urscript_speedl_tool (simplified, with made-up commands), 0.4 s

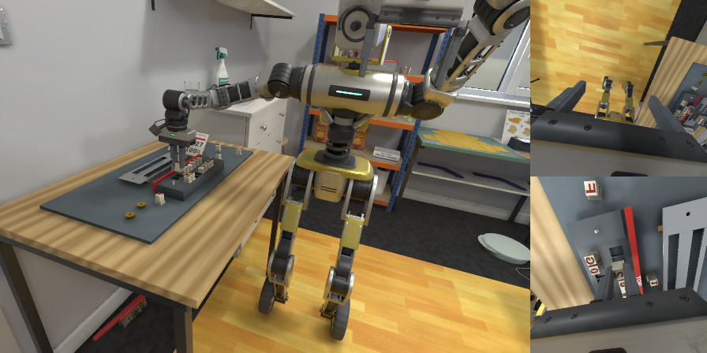R -258 394 866, 0 100 0, -95 0 31, 17. L 230 27 495, 0 100 0, -95 0 31, 110. Base. Camera 491, 4 43 90, 100 -9 0

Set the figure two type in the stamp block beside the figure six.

right: speedl(in_tool([0.002, 0.001, 0.025, 0.00, 0.00, 0.00]), a=5)
right: rq_move(224)
left: speedl(in_tool([0.000, 0.000, 0.000, 0.00, 0.00, 0.00]), a=5)
left: rq_move(0)
set_base([0.000, 0.000, 0.000])
